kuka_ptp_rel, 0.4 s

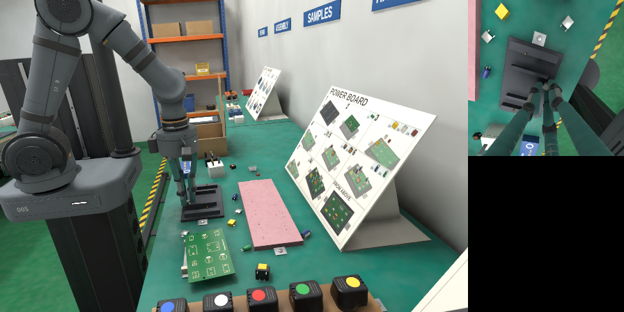R joints -30 -78 17 125 -11 43 -143, 104 353 25, -1 0 -100, 87 -50 -1, 15. Torso joints 663. Base. Camera 775 440 396, -93 7 -36, 10 99 -7

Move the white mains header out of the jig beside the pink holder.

PTP_REL {A1 -1.18, A2 0.85, A3 -2.14, A4 -1.73, A5 -1.34, A6 4.54, A7 1.61}
GRIP(13.1)
